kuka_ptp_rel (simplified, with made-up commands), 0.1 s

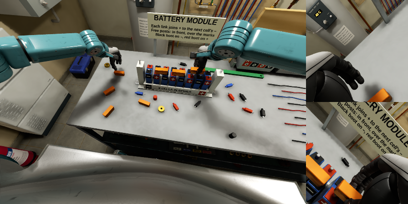R joints 90 37 -91 106 50 -75 72, 536 -135 163, -1 -1 -100, 100 3 -1, 14, tips 16 30 124, 24 60 125, 8 59 125. L joints 86 46 -101 83 55 -45 53, 607 281 72, 0 0 -100, -100 3 0, 35, tips 15 -22 124, 24 -72 126, 7 -72 125. Torso joints 359. Base. Camera 118 9 539, 51 7 -86, 14 -99 0

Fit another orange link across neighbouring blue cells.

R: GRIP(0.4)
L: PTP_REL {A1 -0.21, A2 -0.16, A3 0.02, A4 -0.39, A5 0.00, A6 0.23, A7 -0.12}
